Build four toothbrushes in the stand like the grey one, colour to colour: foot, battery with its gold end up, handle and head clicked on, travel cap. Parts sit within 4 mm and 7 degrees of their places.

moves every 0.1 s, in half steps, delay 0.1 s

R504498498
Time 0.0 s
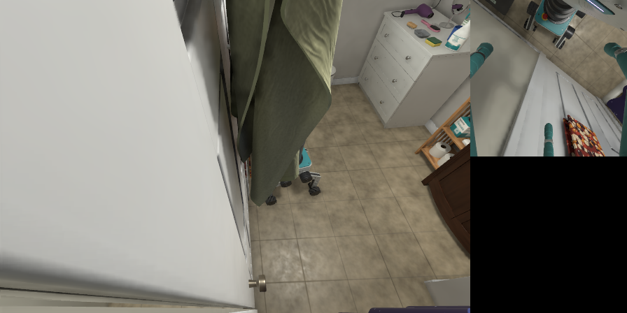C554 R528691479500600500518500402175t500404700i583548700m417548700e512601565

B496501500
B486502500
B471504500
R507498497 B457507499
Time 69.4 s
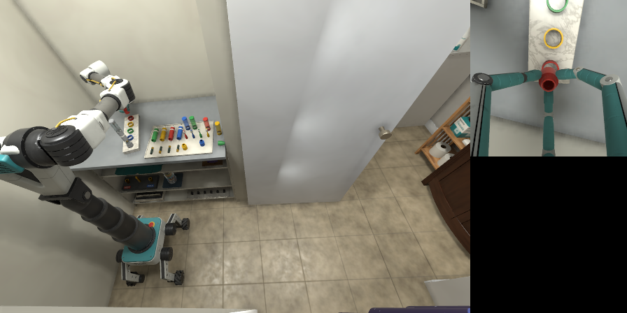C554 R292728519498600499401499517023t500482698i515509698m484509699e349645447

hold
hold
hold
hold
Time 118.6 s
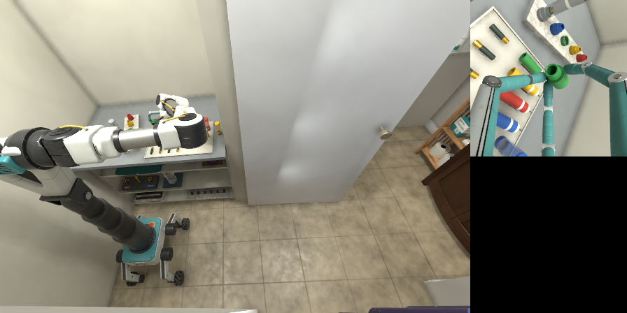C554 R359711466428563527496457590021t500490700i528515700m492503700e445630372

R382492539424540525500
R382498539421540520500
R382504539421540515500
R378512541422542512500
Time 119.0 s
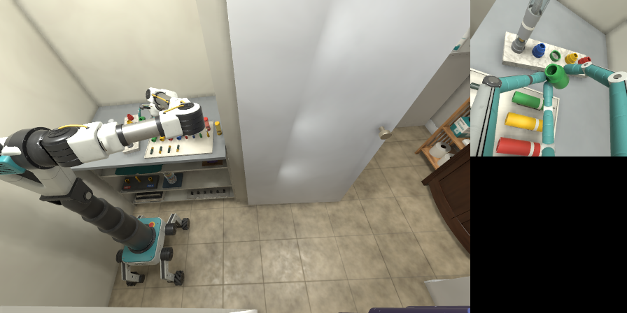C554 R339711473423562516521501598021t500490700i528515700m492503700e439633391

R376522542422542511500e433514619
R374534542422544506500
R374548542425544503500
R379566538430542500500
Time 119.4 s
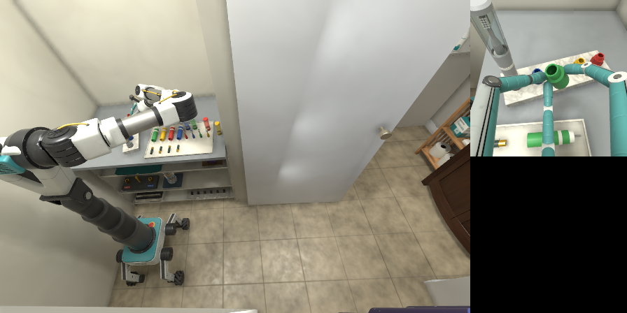C554 R319715480422562506541545580021t500490700i528515700m492503700e426636411

R393582530441538500500
R420584518461526500500
R449574509480514500500
R475548502e471526519
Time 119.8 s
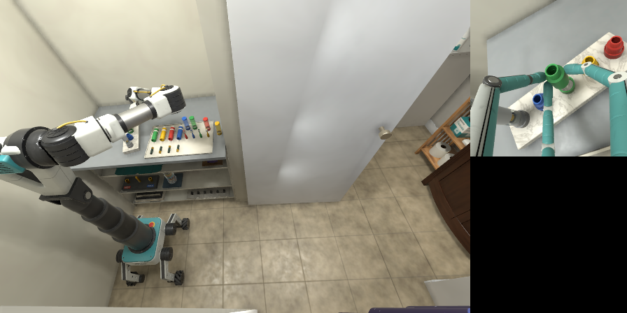C554 R302728484422563500554566552021t500490700i528515700m492503700e413642424

R488522499e488510507
Re495502504
hold
R497498497499500498500
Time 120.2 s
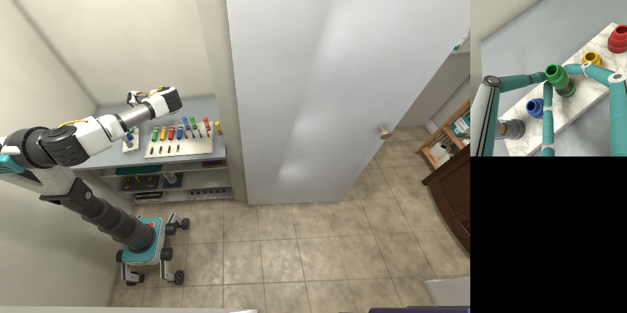C554 R300733485422563500554567551021t500490700i528515700m492503700e412643425

hold
hold
R499496498
R501502497
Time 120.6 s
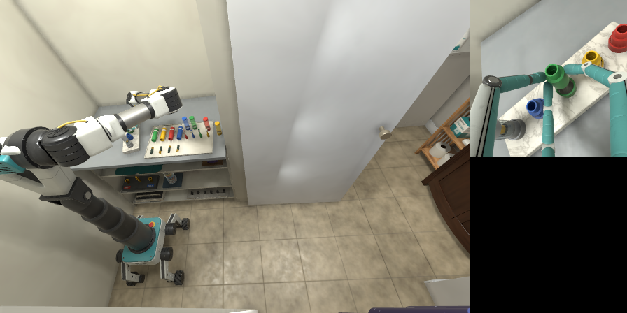C554 R300733485423563500555567551021t500490700i528515700m492503700e411643425

R502512499501502502500
R502524499
R499532498499502503500
R499532498
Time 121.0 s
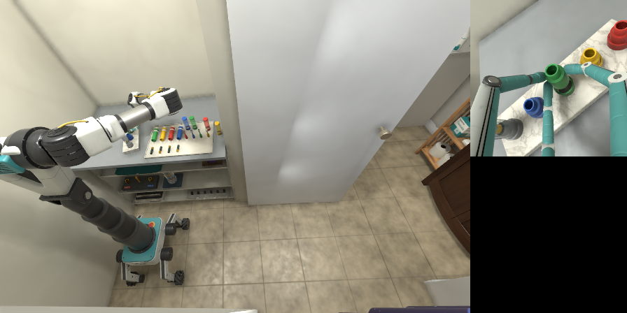C554 R301736485422562501554567550021t500490700i528515700m492503700e411646425

R499528498
R498518496
hold
R498504496
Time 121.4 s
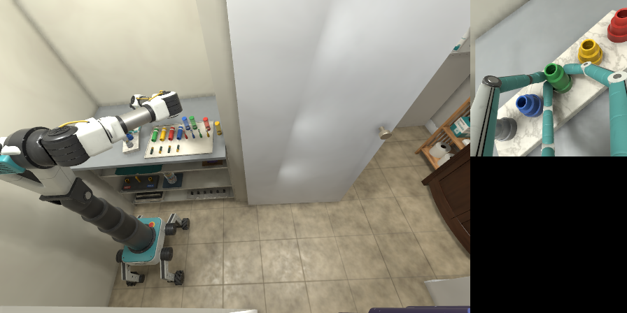C554 R301740485422562501554568550021t500490700i528515700m492503700e410649425

hold
R497498499
hold
Ri507504501m500502499
Rt500503499i509505501m499504499
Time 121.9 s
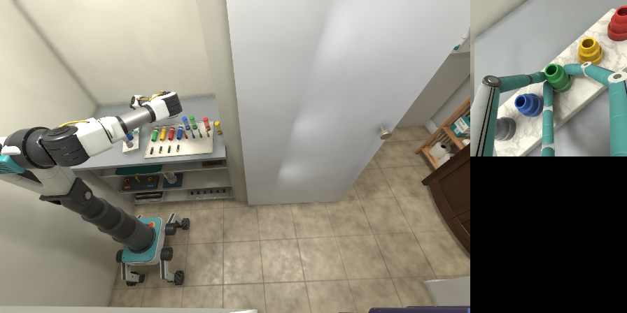C554 R301740485422562501554568550021t500490700i528515700m492503700e410649425

Rt500504499i509505501m499505499
Rt500501499i508504500m500502499
Rt500499500i506504499m501500500
Ri506503499m501499501
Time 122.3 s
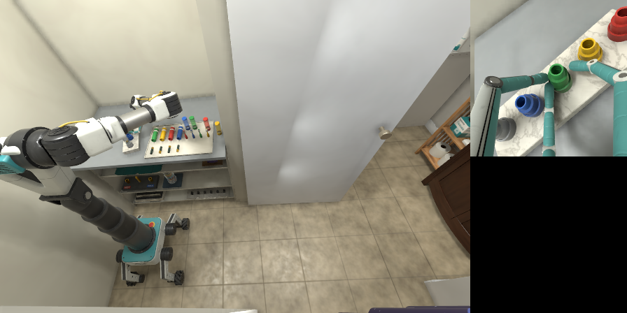C554 R301740485422562500554568550029t500493699i539521701m492506699e410649425

Rt500499501m503497501
Rm502496501
hold
hold
